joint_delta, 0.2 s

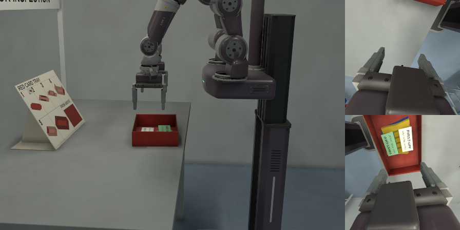R joints -15 2 51 99 0 29 -78, 364 -110 211, 0 0 -100, 100 4 0, 94. L joints 4 8 38 111 0 23 -91, 360 211 213, 1 0 -100, -100 -6 -1, 94. Torso joints 786. Base. Camera 241 1696 580, 2 -97 -26, -100 -2 1

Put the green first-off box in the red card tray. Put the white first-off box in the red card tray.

done
